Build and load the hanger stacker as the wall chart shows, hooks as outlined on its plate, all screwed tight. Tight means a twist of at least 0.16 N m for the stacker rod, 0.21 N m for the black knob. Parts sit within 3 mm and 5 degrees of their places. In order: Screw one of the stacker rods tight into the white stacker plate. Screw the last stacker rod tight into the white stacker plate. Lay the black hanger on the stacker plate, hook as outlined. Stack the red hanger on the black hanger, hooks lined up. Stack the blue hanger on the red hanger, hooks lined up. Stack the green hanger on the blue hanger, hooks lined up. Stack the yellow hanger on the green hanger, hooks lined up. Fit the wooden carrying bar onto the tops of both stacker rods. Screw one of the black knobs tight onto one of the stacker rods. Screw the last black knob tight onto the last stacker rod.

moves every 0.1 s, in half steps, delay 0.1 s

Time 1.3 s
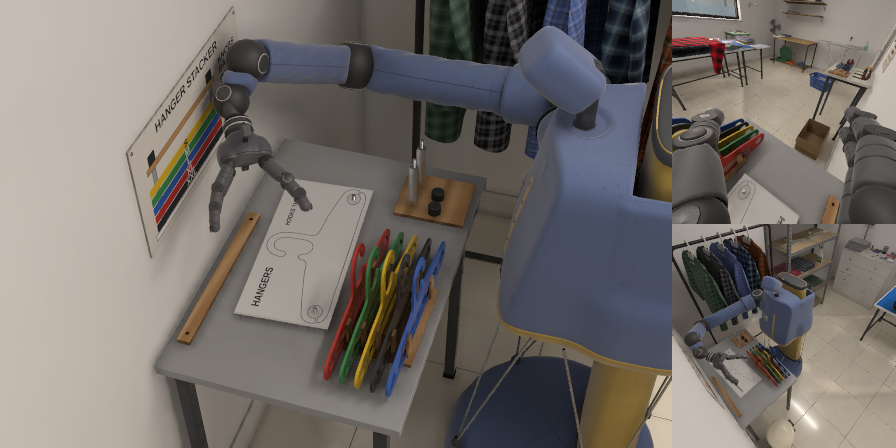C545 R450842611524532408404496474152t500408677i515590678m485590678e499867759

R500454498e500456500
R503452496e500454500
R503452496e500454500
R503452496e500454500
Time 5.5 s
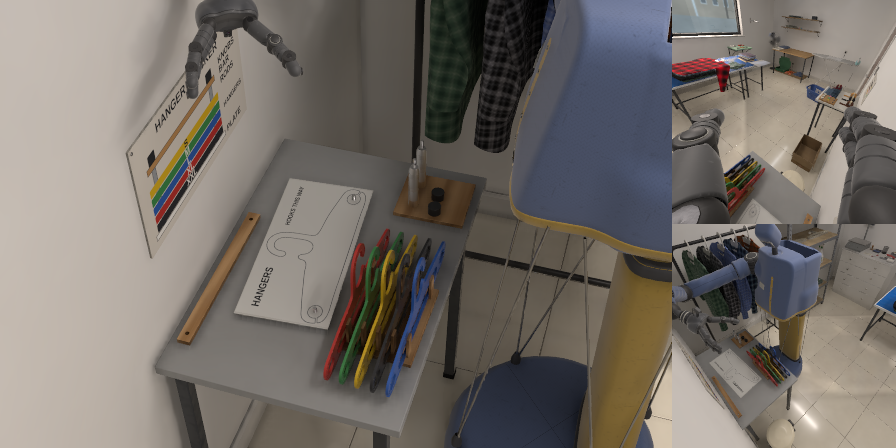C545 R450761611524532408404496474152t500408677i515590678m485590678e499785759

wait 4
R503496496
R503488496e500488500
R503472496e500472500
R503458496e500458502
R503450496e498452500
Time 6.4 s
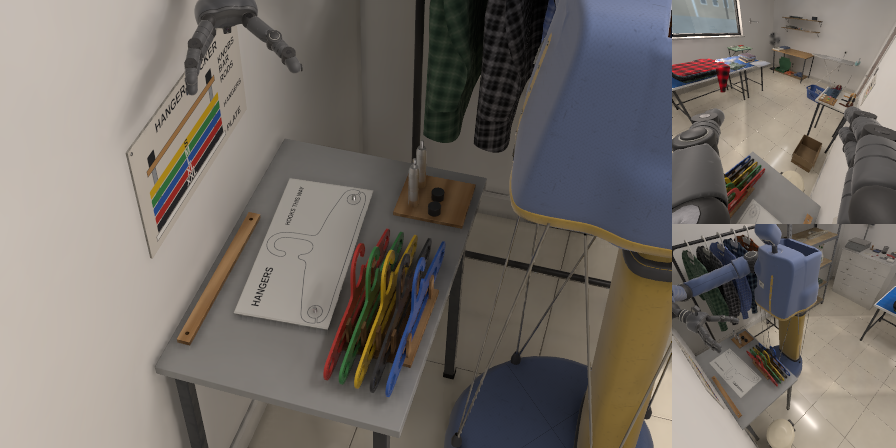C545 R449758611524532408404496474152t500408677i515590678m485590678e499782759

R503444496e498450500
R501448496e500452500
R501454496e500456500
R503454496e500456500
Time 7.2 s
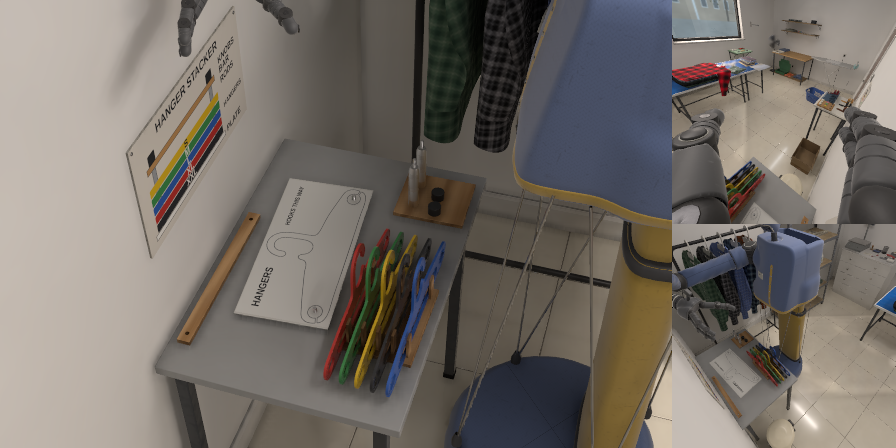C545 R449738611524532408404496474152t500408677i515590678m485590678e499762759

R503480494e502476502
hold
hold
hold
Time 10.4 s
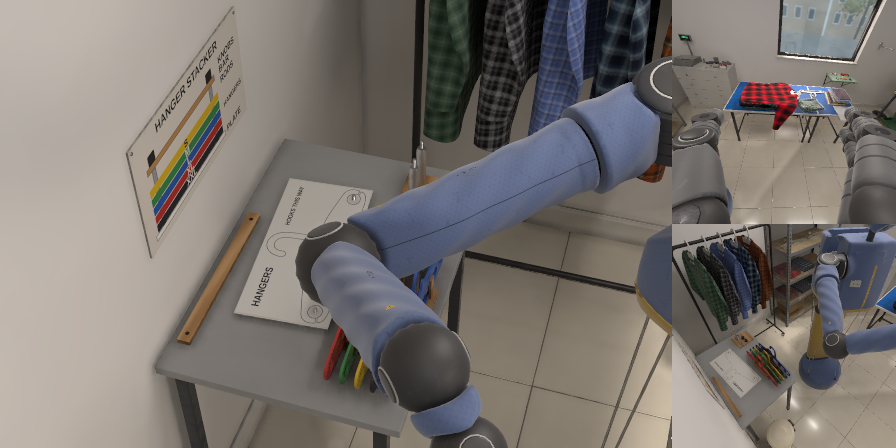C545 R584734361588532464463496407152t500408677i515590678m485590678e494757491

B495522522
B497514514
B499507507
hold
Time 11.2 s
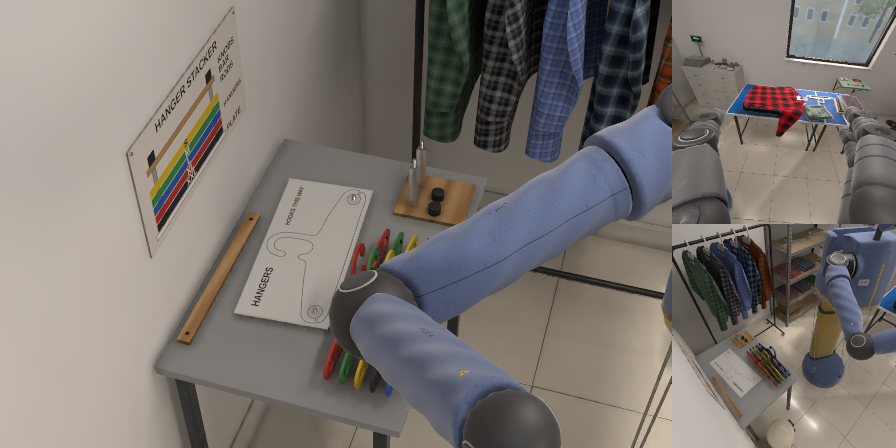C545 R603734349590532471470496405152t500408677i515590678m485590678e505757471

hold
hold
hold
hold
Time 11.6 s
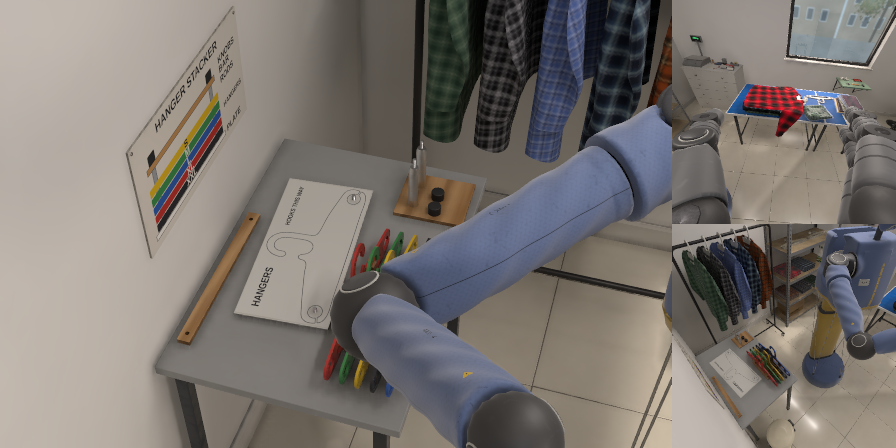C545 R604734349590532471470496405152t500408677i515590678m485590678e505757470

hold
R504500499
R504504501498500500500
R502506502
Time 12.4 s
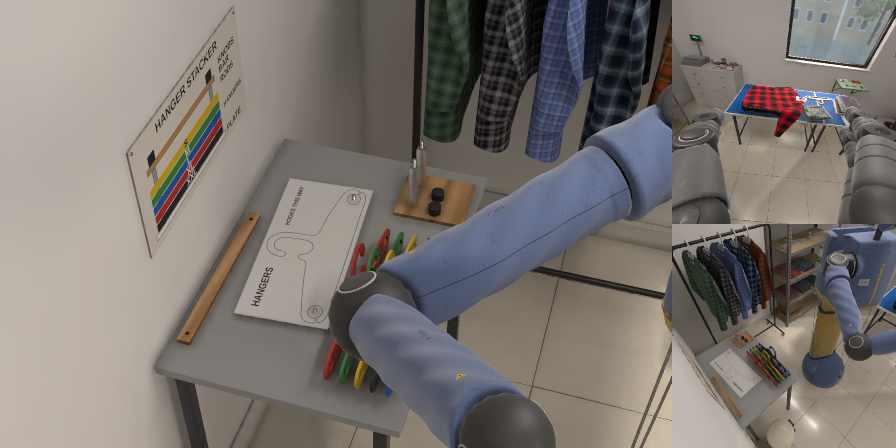C545 R602736349590531470470494405152t500408677i515590678m485590678e504760472

R491520507494500499500
R493524509492500499500
R491526509492500497500e490524529
R488528510492500497500e489524533
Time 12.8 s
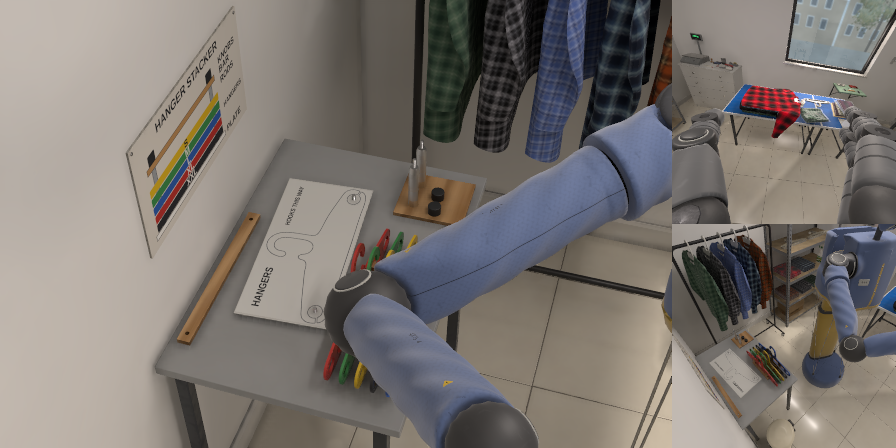C545 R599740351591528469471490405152t500408677i515590678m485590678e503764477

R486532514490500497500e489528535
R488532514488498496500e491528537
R486536516488498496500e492534541
R485540518488500496500e492536543
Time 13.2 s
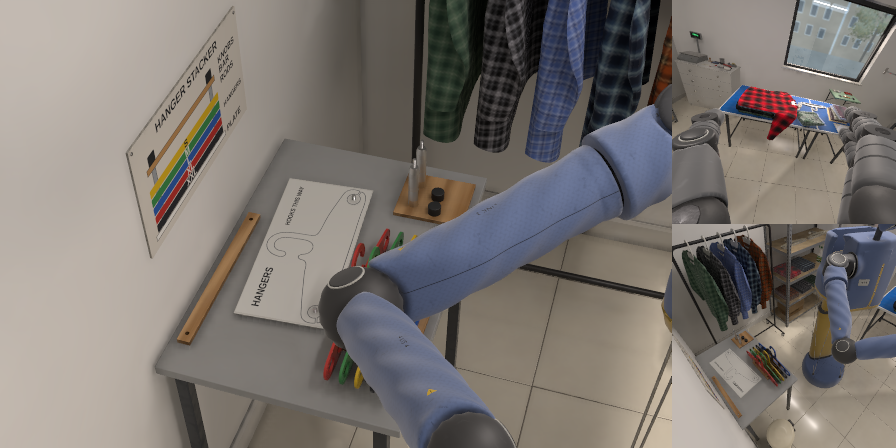C545 R596747354592523468471484406152t500408677i515590678m485590678e500769484

R485544522488500496500e491536549
R484544524486500496500e493538549
R484546526486500496500e492536551
R486550528486500496500e494536556
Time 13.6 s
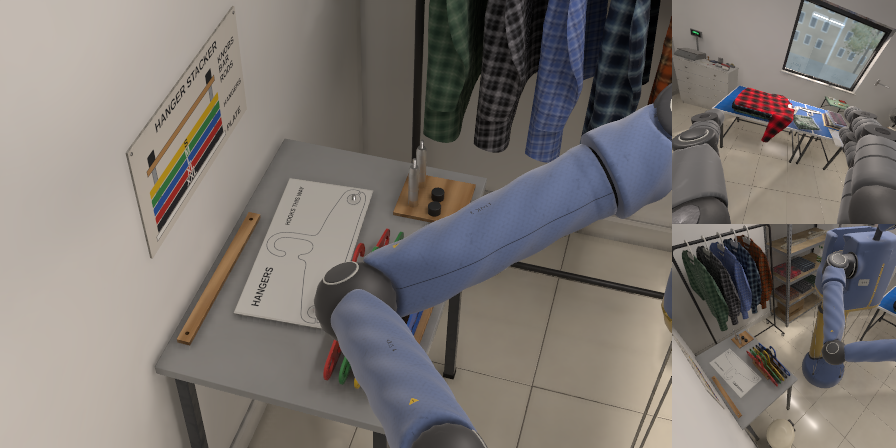C545 R591756358592517466470476408152t500408677i515590678m485590678e498777494

R485552532484500496500e495538560
R487552536484502496500e497540564
R486554538484502496500e496538566
R488556543482502495500e498538570
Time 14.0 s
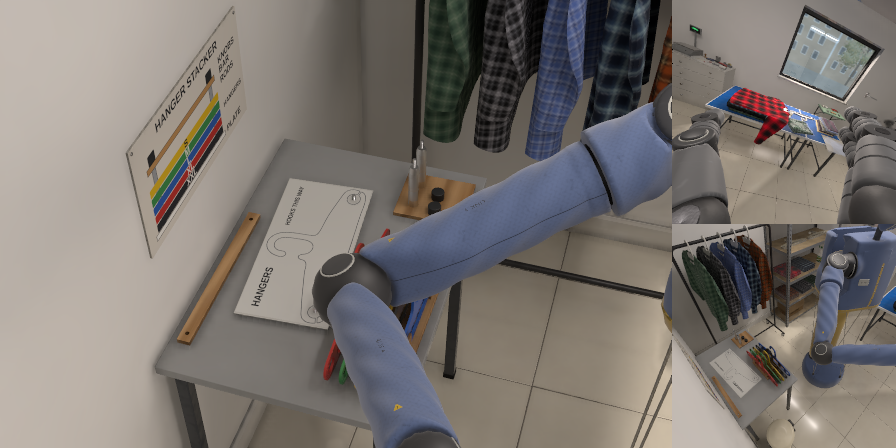C545 R587767365593510464469467411152t500408677i515590678m485590678e497785506

R489558545482502495500e502538571
R491558547482502495500e503536573
R494560554481502495500e505534578
R494558556481504495500e506532580
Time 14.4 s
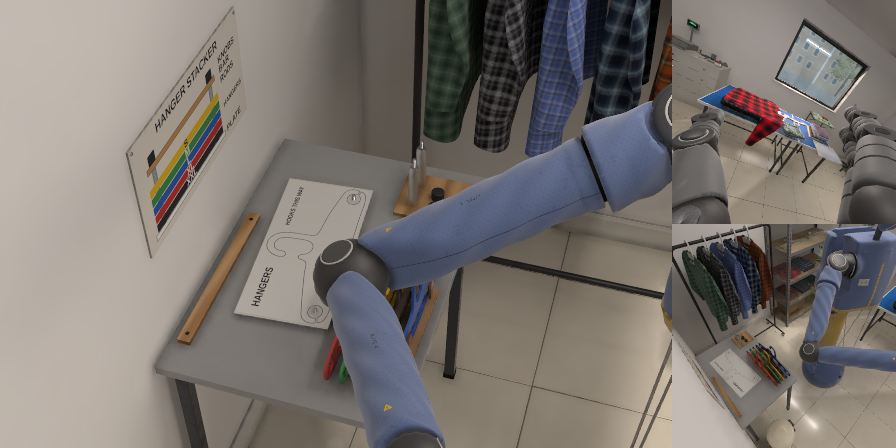C545 R584780375592502461466456417152t500408677i515590678m485590678e497793522

R495560562481504495500e510532584
R497560564481506495500e511530587
R500556567480506497500e513526587
R504556571480506497500e515522589
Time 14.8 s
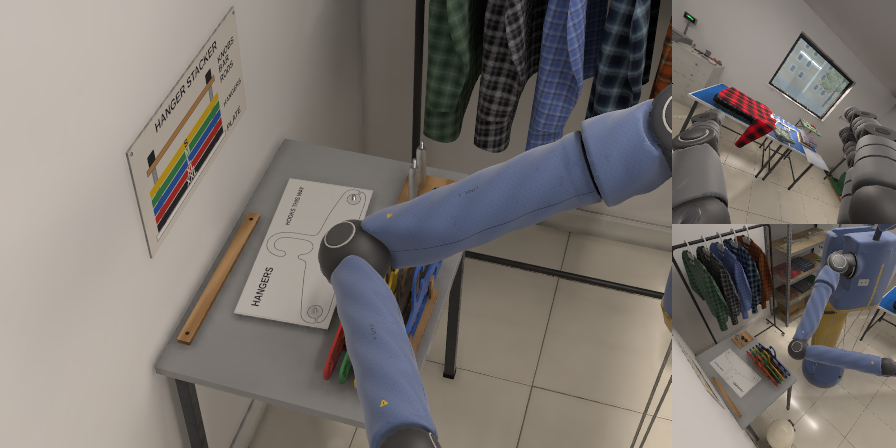C545 R582793387590493458461446425152t500408677i515590678m485590678e499800540

R505554576480508497500e519518590
R507554578481508495500e521516594
R508548582478508497500e522510594
R512546585478510497500e524508595
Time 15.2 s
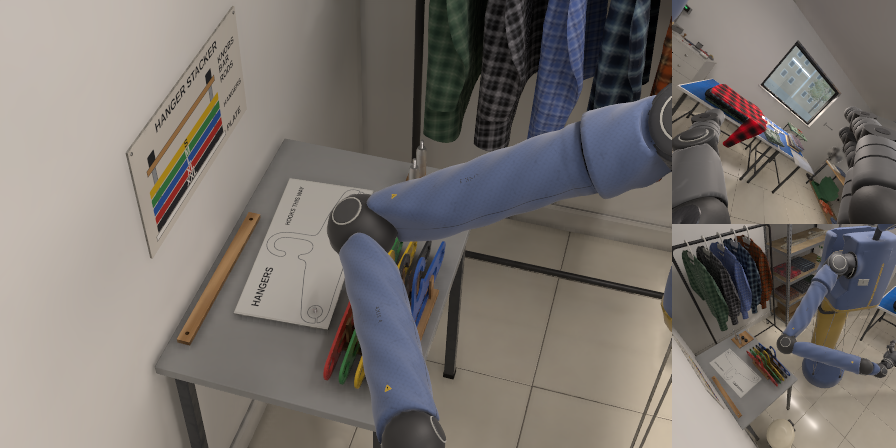C545 R582805403587484454455437437152t500408677i515590678m485590678e502804559

R512542585480512497500e524500595
R515540589480512497500e526496595
R515534593480512497500e528490595
R519530594480514499500e531486593
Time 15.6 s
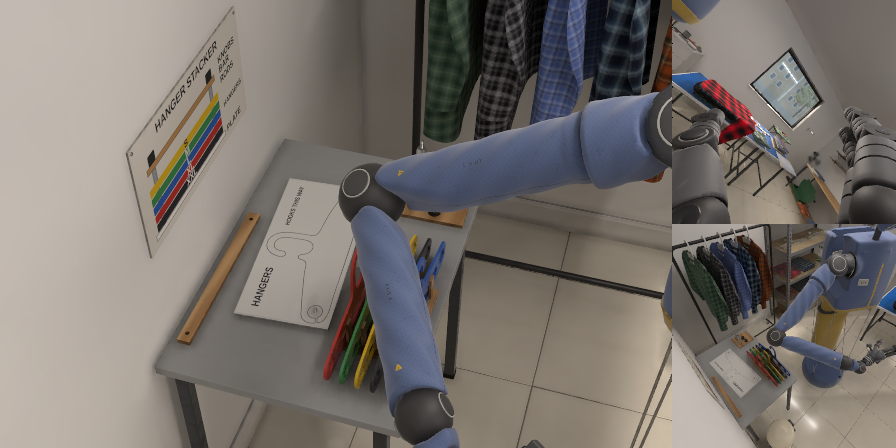C545 R583814422583475450449429452152t500408677i515590678m485590678e507804580

R519526594480516499500e531480591
R519522594480516499500e532476588
R520518596482516501500e532468588
R521512594482518501500e532464584
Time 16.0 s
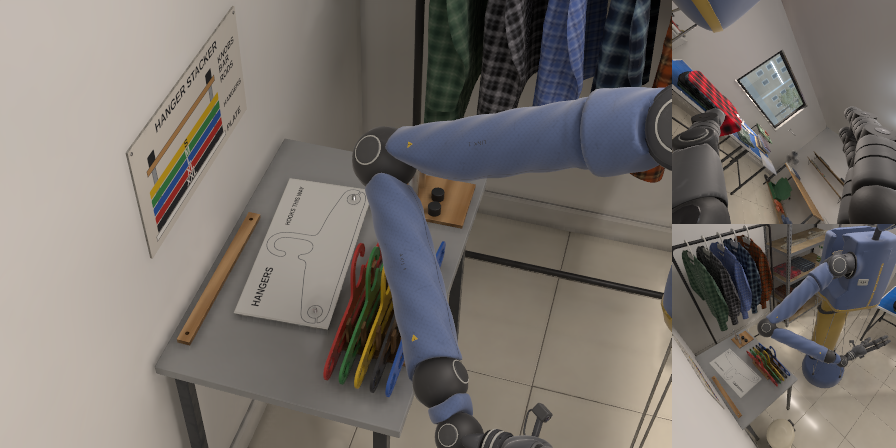C545 R586820443576467444444423469152t500408677i515590678m485590678e514800600

R519508594484520502500e532458582
R517506591485520504500e529450577
R515506589487520506500
R513502587487520508500
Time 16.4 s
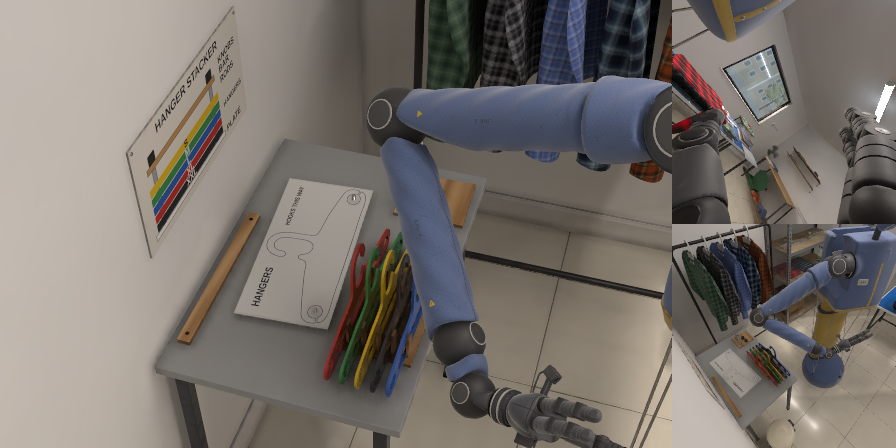C545 R589822463568462438443419487152t500408677i515590678m485590678e520791617

R512502583489520508500
R510500580493522509500
R510500580494522511500
R509498578496520514500
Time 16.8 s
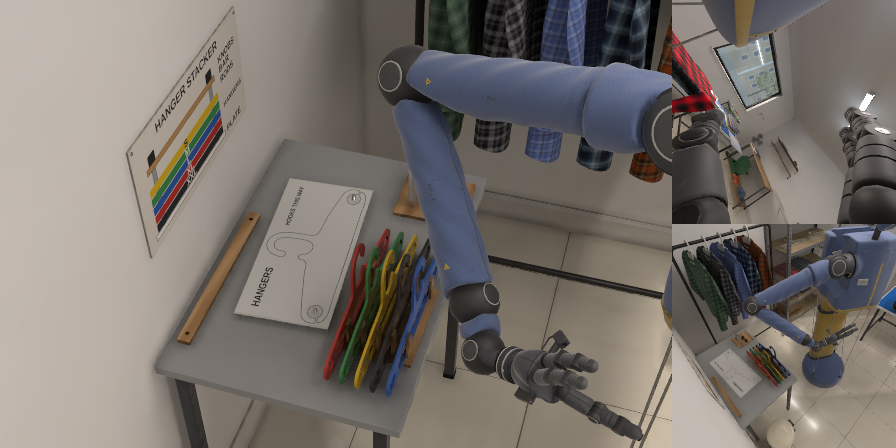C545 R591823481560461430447415502152t500408677i515590678m485590678e526778631

R507496574496520514500
R508494572498520516500
R508492570498520516500
R506490570499520518500
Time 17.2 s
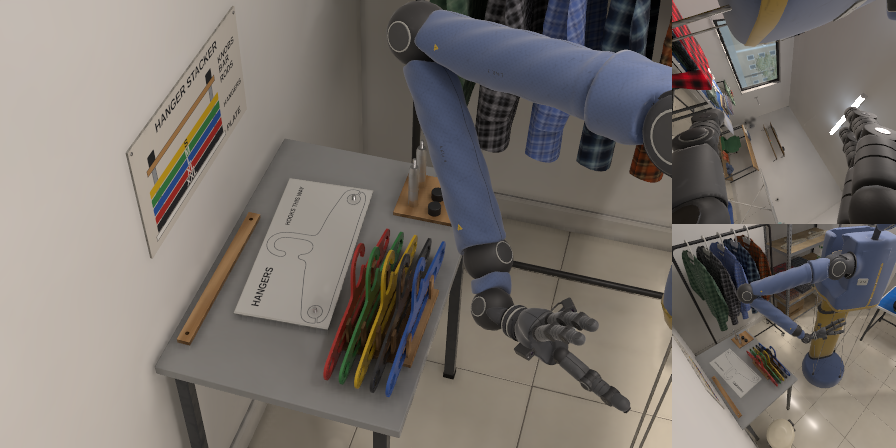C545 R591823498552465422458410512152t500408677i515590678m485590678e530761641

R506488568501518518500
R507488564501518520500
R505488559503520523500
R504494557506520525500
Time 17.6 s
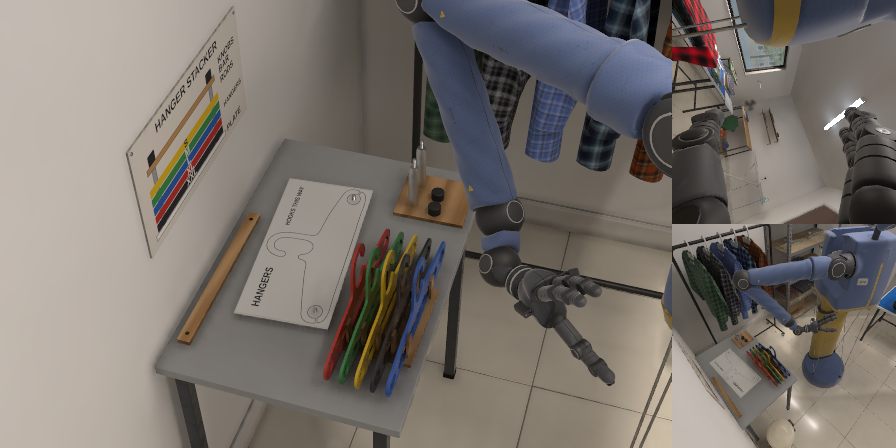C545 R592821512545473415474405517152t500408677i515590678m485590678e534743646

R500504557509520532500
R498518556515522539500
R496536556522522542500
R492552557528518547500
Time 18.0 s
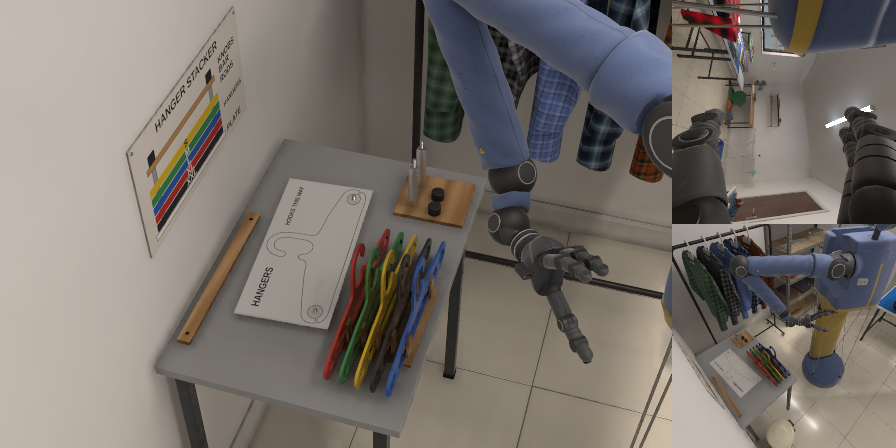C545 R591823525535489407500401512152t500408677i515590678m485590678e536724647

R490564557531514547500
R489570561533510547500
R488572565535506548500
R490572571538500546500
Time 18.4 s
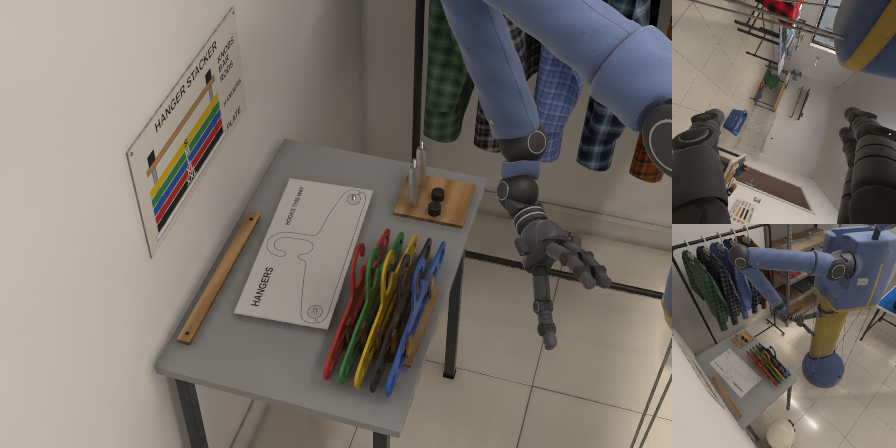C545 R588837538523519404534407489152t500408677i515590678m485590678e538712646

R491572577538496544500
R494568584540494542500
R495560588541492538500e505466493
R495552590539488536500e507466495
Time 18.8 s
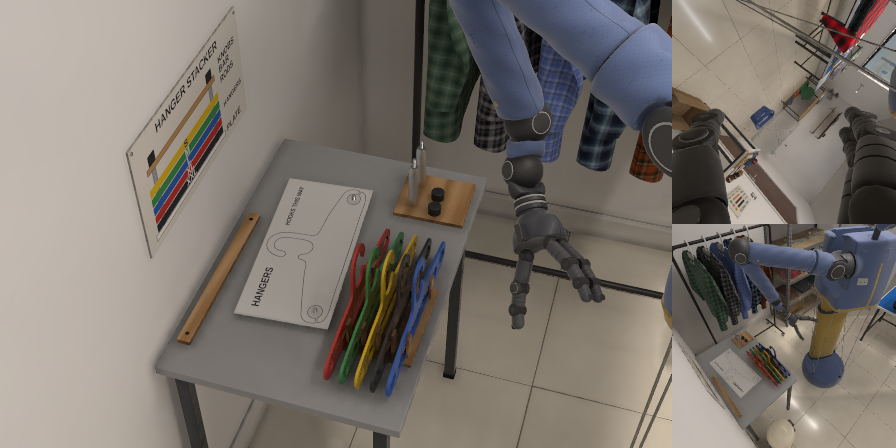C545 R584854555512550414563429468152t500408677i515590678m485590678e538705644

R496546596539484534500e505466493
R498540599540482532500e503470490
R499534601540480530500
R500526599539480526500
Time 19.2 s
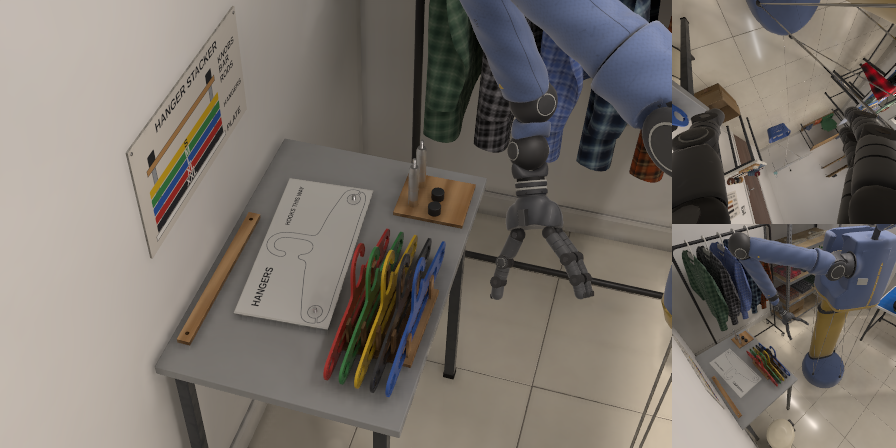C545 R583865576504573432582459460152t500408677i515590678m485590678e539699642

R500520599539478524500
R502514595538478520500
R502508595536478517500
R502504593534478515500e505478495
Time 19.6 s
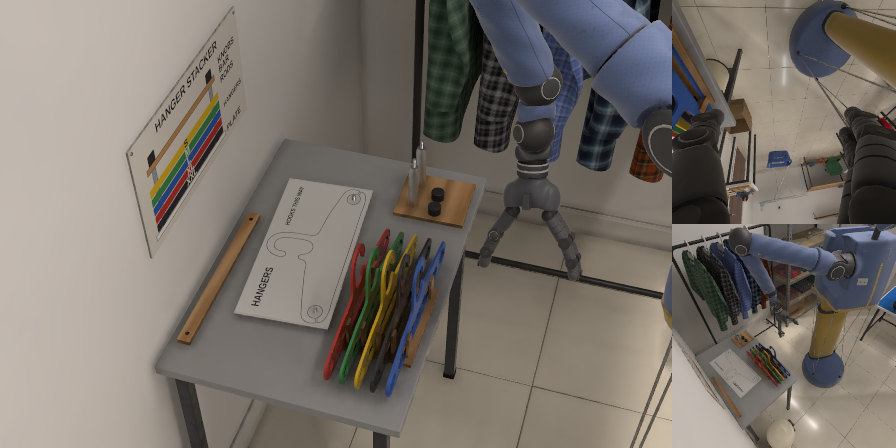C545 R582870598498589455593485467152t500408677i515590678m485590678e539693640

R503500589534478513500
R504494585532478513500
R504490581531478511500
R503488577529480508500
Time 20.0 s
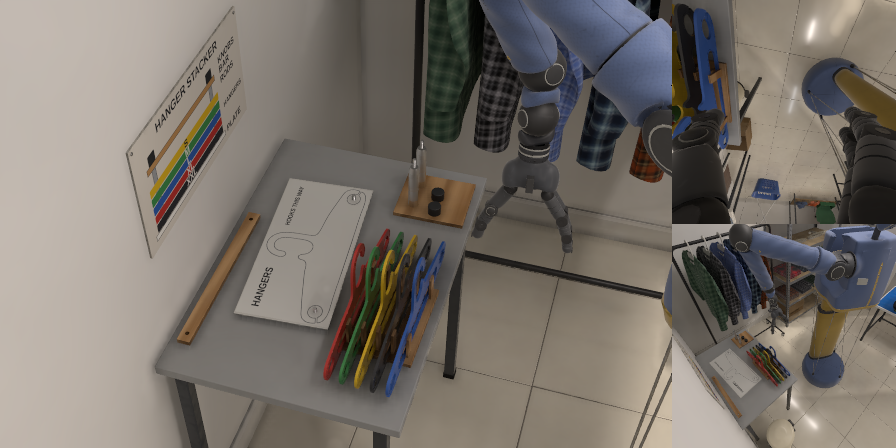C545 R581871619494597477598502482152t500408677i515590678m485590678e539689638

R504486571527480506500
R504484567526482504500e503484492
R505482563524484503500e505484495
R504482557522484503500
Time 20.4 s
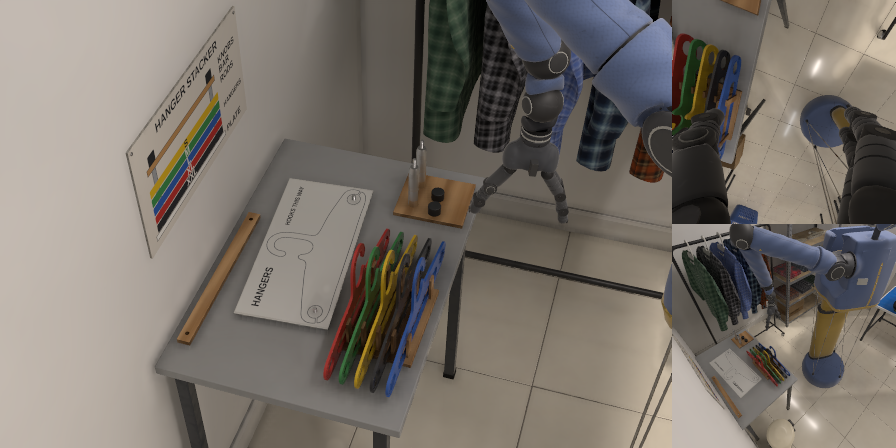C545 R581869636491599495600509498152t500408677i515590678m485590678e539686636

R504482553520484501500
R505482547520486501500
R504482543518488501500
R503484537516490500500
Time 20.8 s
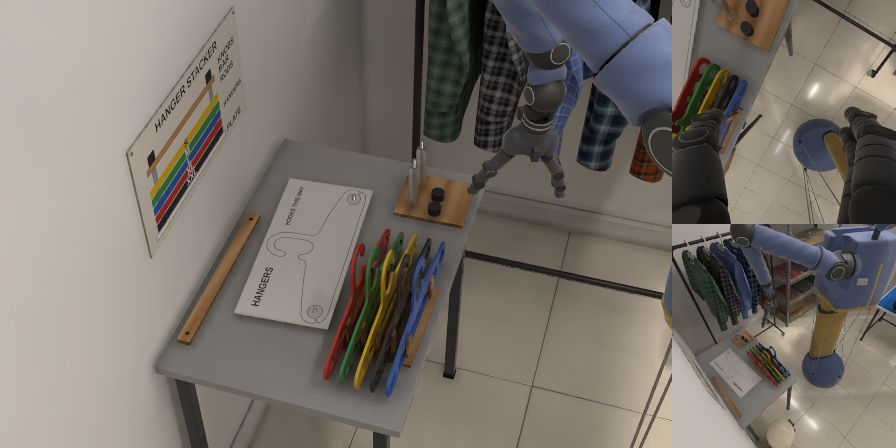C545 R582865648489599509599510511152t500408677i515590678m485590678e540683635

R503484533514490500500
R502486527510492499500
R503488521508494501500
R502490514508496501500
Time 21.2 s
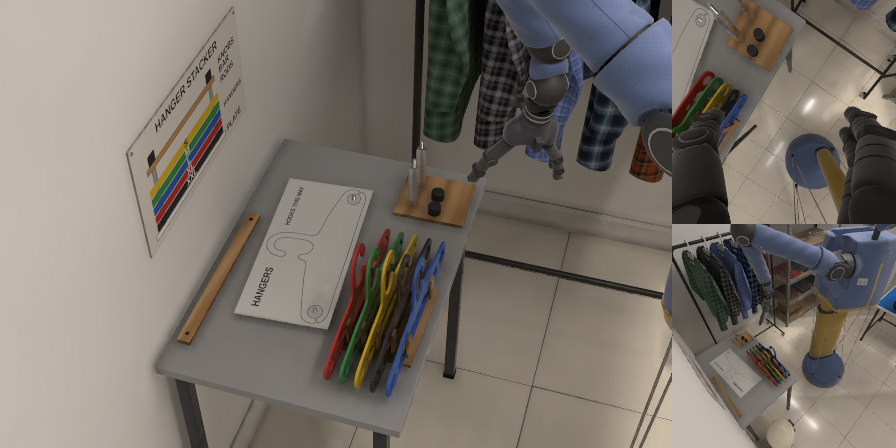C545 R582862656488598518598508520152t500408677i515590678m485590678e539681634

R503492508506496501500
R503494505
hold
hold
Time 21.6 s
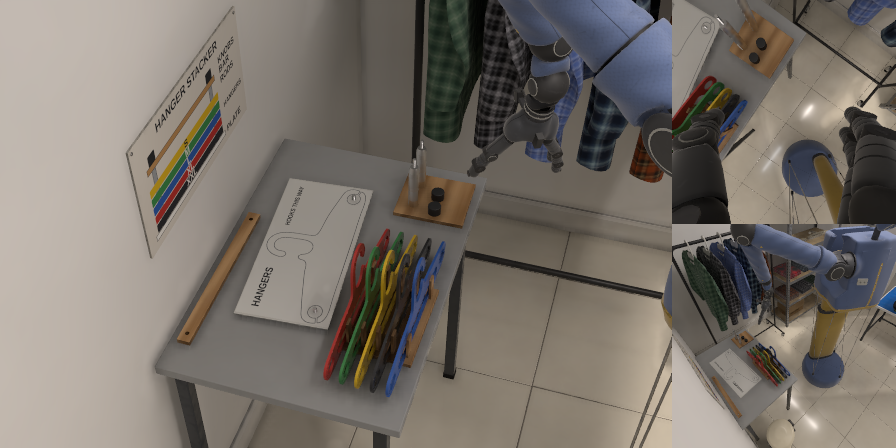C545 R582861658487597521597508523152t500408677i515590678m485590678e539681633

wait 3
R504496499
R505496497
hold
hold
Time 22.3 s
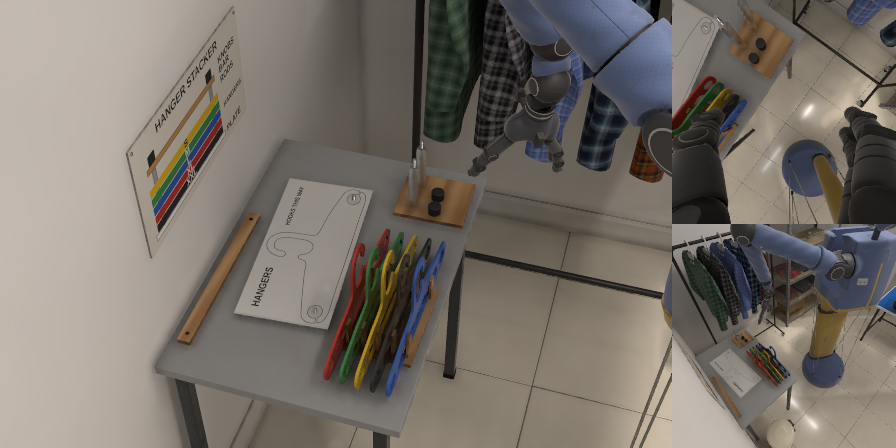C545 R582861658487597521597508523152t500408677i515590678m485590678e539681633

hold
R479504517498500498500t500507500i500493500m500493500
R454512538494500497500t500512500i500488500m500488500e497492493
R431520555498500500500t500511500i500489500m500489500e498498498
R420524565502498502500t500509499i500490499m500490499
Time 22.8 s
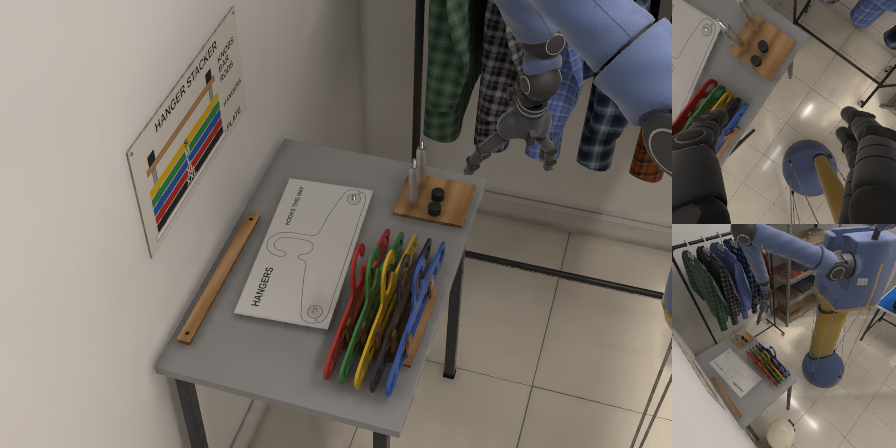C545 R577862662488597519597507522145t500415677i515583679m485583679e539680633

R413524568504498503500t500507500i500489500m500489500
R411524570t500506500i500489500m500489500
R409524569498500500500t500506500i500488500m500488500
R407524569492500497500t500507500i500489500m500489500
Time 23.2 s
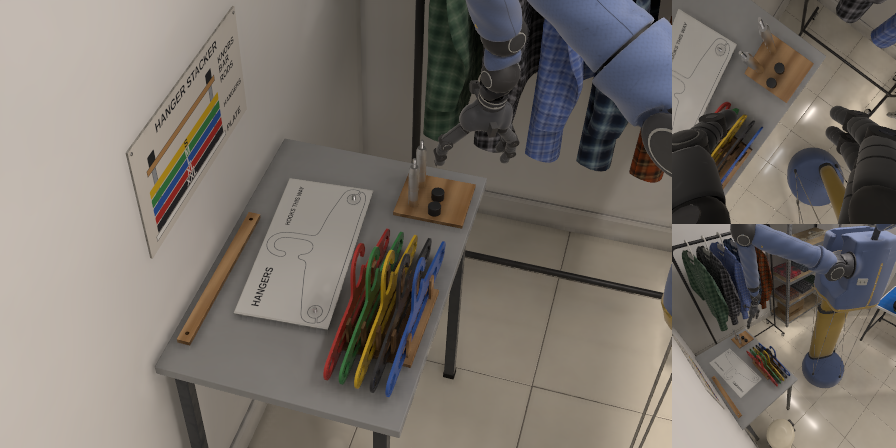C545 R559868677487597520597508523120t500426677i515569678m485569678e538682633

R409522567487500492500t500507500i500489500m500489500
R412524564483500489500t500508500i500488500m500488500
R423528553482502487500t500509500i500488500m500488500
R437530543482500487500t500509500i500488500m500488500
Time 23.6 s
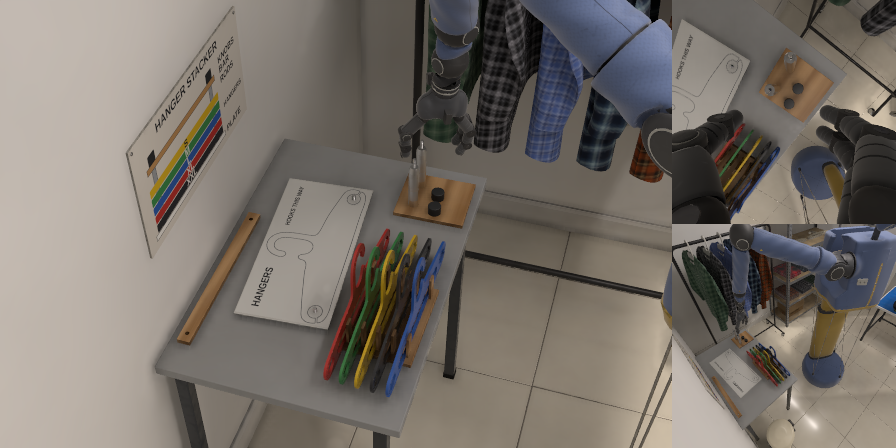C545 R539874691493599511597505522098t500435677i515555678m485555678e537688635

R462534527487500490500t500509500i500488500m500488500
R482532512493500495500t500509500i500488500m500488500
R496520501t500509500i500489500m500489500
R502504498t500511500i500495500m500495500
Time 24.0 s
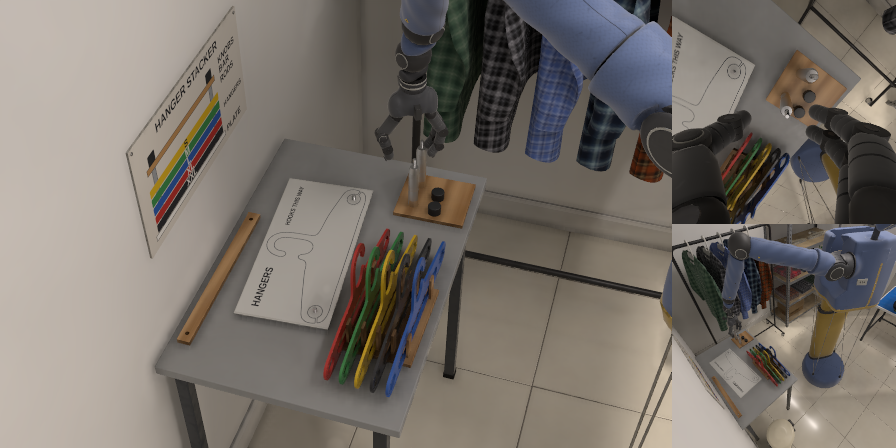C545 R529881697501600500598499522072t500446677i515540678m485540678e535698639

Rt500512500i500496500m500496500
Rt500512500
Rt500502499i500496499m500496499
Rt500510498i500490498m500490498
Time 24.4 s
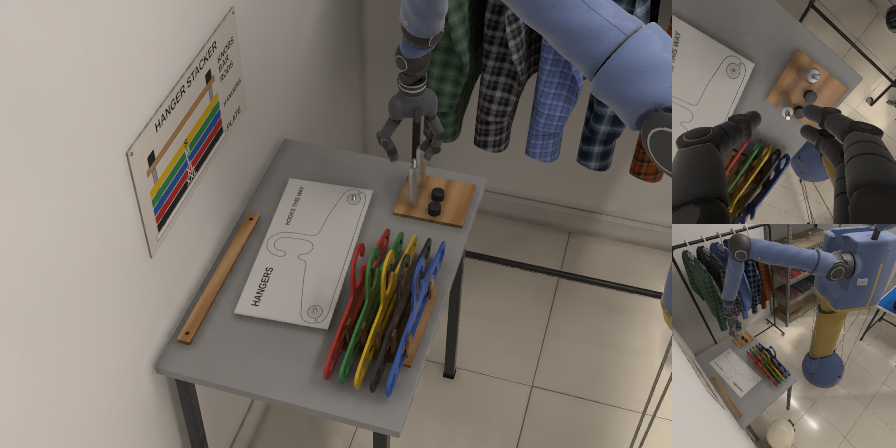C545 R529882697501600500598499522051t500460677i515534678m485534678e535699639

Rt500503500i500498500m500498500
Rt500511498i500494499m500494499
R505510497t500501500i500503500m500503500
R507532495t500499501i500505501m500505501
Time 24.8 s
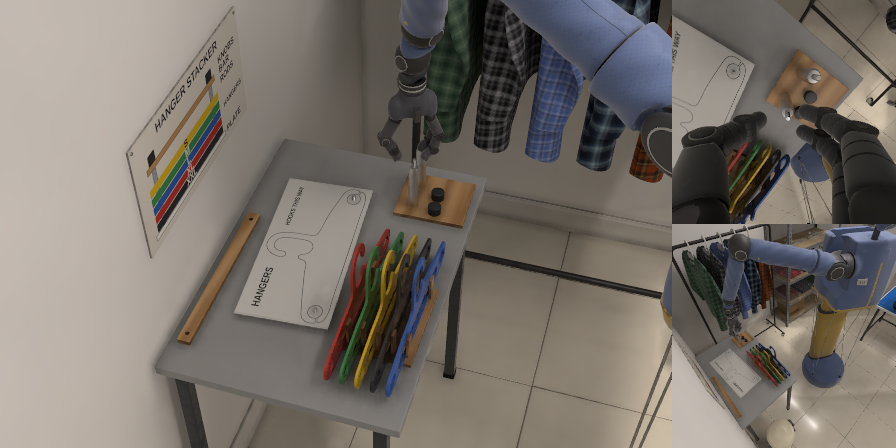C545 R529882697501600500598499522039t500467676i515528677m485528677e535699639

R507550495
R505552497
R502548498i500501500m500501500
R502542498
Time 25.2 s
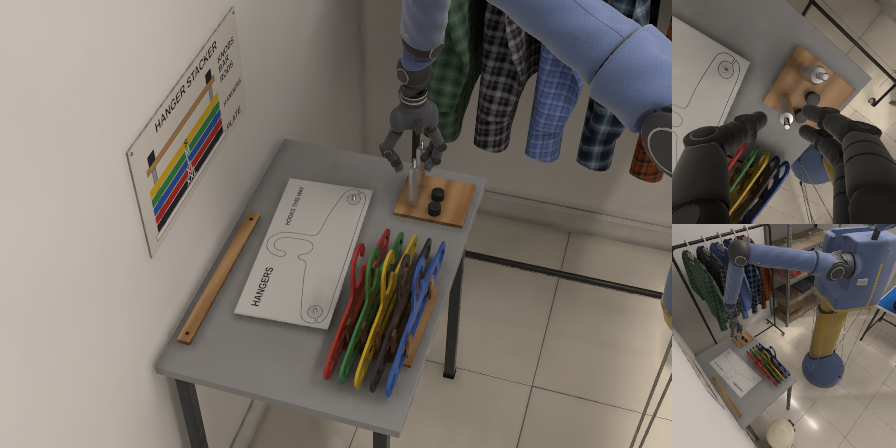C545 R530892697501600500598499522044t500466677i515532678m485532678e535707642

R502528498
R502514498
hold
hold
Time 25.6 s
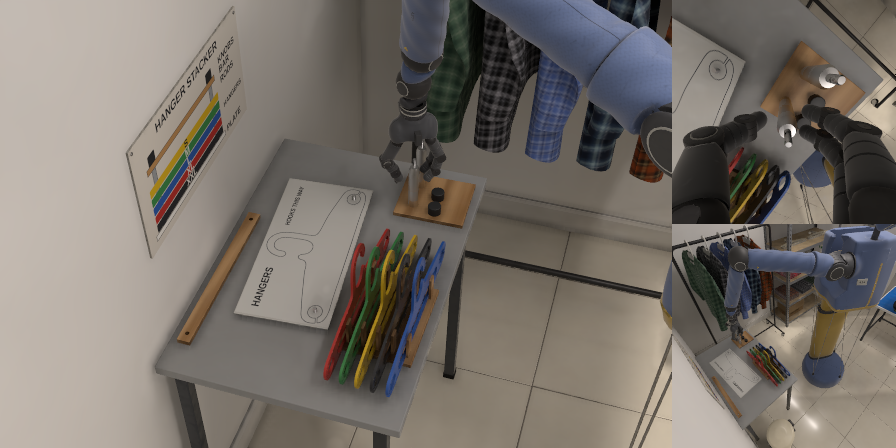C545 R530899697501600500598499522044t500466677i515532678m485532678e534713643

hold
R500496500
R496496501
hold
R498496500
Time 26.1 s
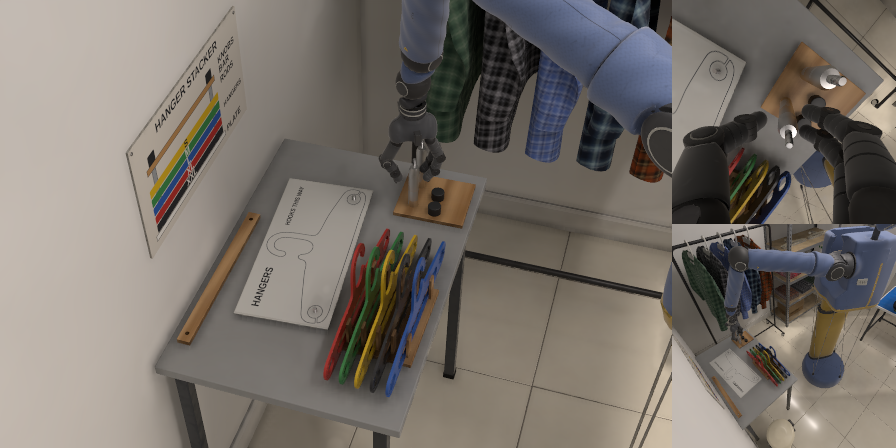C545 R529899697501600500598499522044t500466677i515532678m485532678e534713643

hold
hold
R502496498
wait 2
R505496497
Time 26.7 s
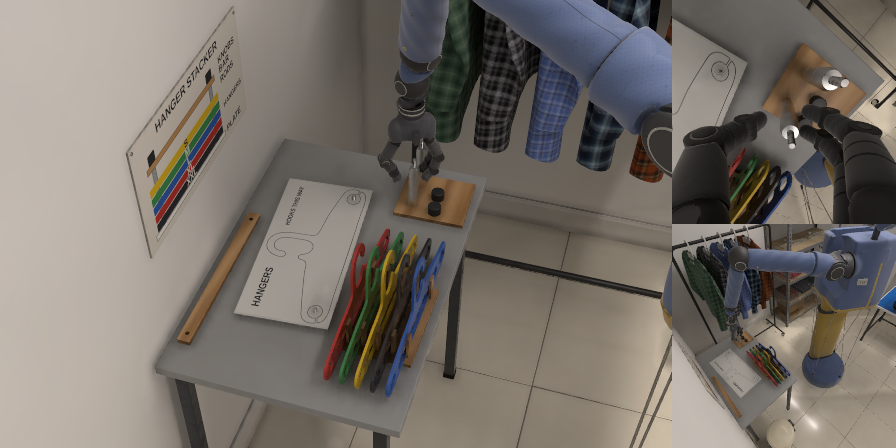C545 R529898697501600500598499522044t500466677i515532678m485532678e534713643

R509496495
hold
R505496497
hold
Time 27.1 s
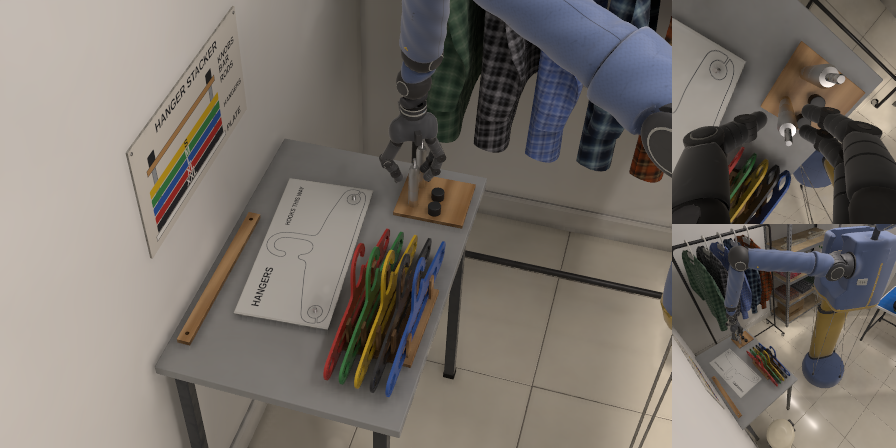C545 R530898696501600500598499522044t500466677i515532678m485532678e534713643

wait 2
Rt500506500i500495500m500495500
hold
Rt500506500i500495500m500495500
Rt500506500i500495500m500495500
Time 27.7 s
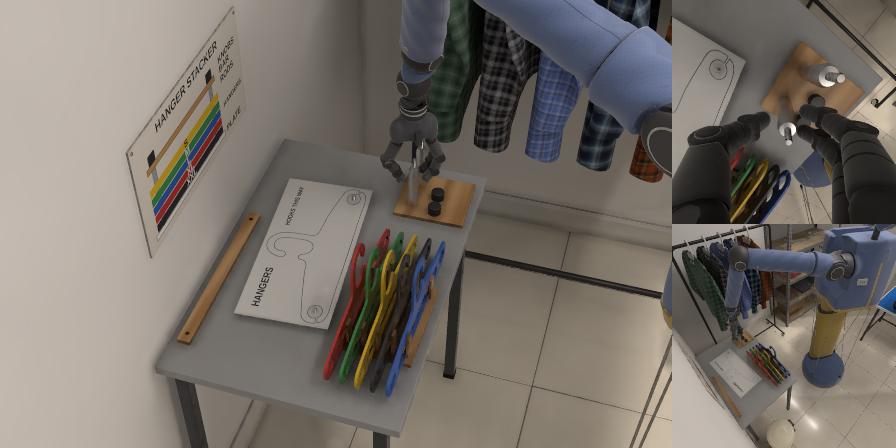C545 R530898696501600500598499522035t500471677i515528678m485528678e534713643

Rt500506500i500495500m500495500
Rt500506500i500495500m500495500
Rt500506500i500495500m500495500
Rt500506500i500495500m500495500
